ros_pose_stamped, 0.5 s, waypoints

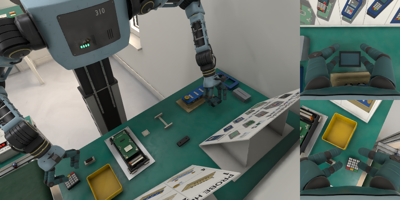R 339 -298 99, 50 23 -84, 42 -91 -1, 32, tips 19 -24 109, 19 24 109, -19 25 109, -19 -25 109. L 415 416 67, 58 -4 -81, -7 -100 0, 46, tips 19 31 131, 19 -31 131, -19 -35 131, -19 35 132. Base. Camera 726 -189 741, -57 37 -73, 60 80 -6
right_pose: {position: {x: 0.3394, y: -0.2984, z: 0.0991}, orientation: {x: -0.936, y: -0.204, z: -0.279, w: 0.063}}
right_gripper: {position: 0.0322}
right_thumb: {thumb_x: 0.0186, thumb_y: -0.0242, thumb_z: 0.1091}
right_index: {index_x: 0.0186, index_y: 0.0241, index_z: 0.1091}
right_middle: {middle_x: -0.0186, middle_y: 0.0247, middle_z: 0.1093}
right_ring: {ring_x: -0.0186, ring_y: -0.0249, ring_z: 0.1093}
left_pose: {position: {x: 0.4154, y: 0.4161, z: 0.0673}, orientation: {x: 0.951, y: -0.032, z: 0.307, w: 0.009}}
left_gripper: {position: 0.0456}
left_thumb: {thumb_x: 0.0185, thumb_y: 0.0312, thumb_z: 0.1308}
left_index: {index_x: 0.0186, index_y: -0.0307, index_z: 0.1312}
left_middle: {middle_x: -0.0186, middle_y: -0.0350, middle_z: 0.1315}
left_ring: {ring_x: -0.0186, ring_y: 0.0350, ring_z: 0.1316}
base: {forward: 0.0000, left: 0.0000, turn_left: 0.000}

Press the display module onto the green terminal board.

right_pose: {position: {x: 0.3394, y: -0.2983, z: 0.0992}, orientation: {x: -0.936, y: -0.204, z: -0.279, w: 0.063}}
right_gripper: {position: 0.0326}
right_thumb: {thumb_x: 0.0186, thumb_y: -0.0245, thumb_z: 0.1089}
right_index: {index_x: 0.0186, index_y: 0.0242, index_z: 0.1091}
right_middle: {middle_x: -0.0186, middle_y: 0.0246, middle_z: 0.1091}
right_ring: {ring_x: -0.0186, ring_y: -0.0249, ring_z: 0.1091}
left_pose: {position: {x: 0.4127, y: 0.3946, z: 0.0693}, orientation: {x: 0.951, y: -0.032, z: 0.306, w: 0.010}}
left_gripper: {position: 0.0459}
left_thumb: {thumb_x: 0.0185, thumb_y: 0.0314, thumb_z: 0.1309}
left_index: {index_x: 0.0186, index_y: -0.0311, index_z: 0.1309}
left_middle: {middle_x: -0.0186, middle_y: -0.0207, middle_z: 0.1295}
left_ring: {ring_x: -0.0186, ring_y: 0.0218, ring_z: 0.1296}
base: {forward: 0.0001, left: 0.0000, turn_left: 0.000}
